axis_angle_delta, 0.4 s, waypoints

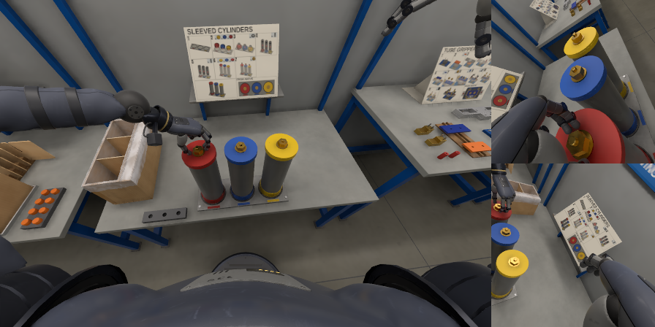R 501 -359 1368, -1 0 -100, 71 70 0, 96, tips 15 -32 111, 21 124 112, 4 125 112, -12 126 109, -30 121 88. L 485 165 1069, 0 1 -100, -48 88 1, 42, tips 15 -18 124, 24 -75 126, 7 -75 125, -10 -40 66, -22 -39 59. Base. Head 0 55. Camera 122 0 1500, 57 0 -82, 0 -100 0

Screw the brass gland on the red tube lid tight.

right position: 0.0 -0.1 -0.1; thumb: 0.0 0.0 0.0; index: 0.0 0.0 0.0; middle: 0.0 0.0 0.0; ring: 0.0 0.0 0.0; little: 0.0 0.0 0.0
left position: -0.1 0.0 0.1; rotation: -0.01 -0.01 1.00 29.2; gripper: 4.2; thumb: 0.0 0.0 0.0; index: 0.0 0.0 0.0; middle: 0.0 0.0 0.0; ring: 0.0 0.0 0.0; little: 0.0 0.0 -0.1
base: 0.0 0.0 0.0
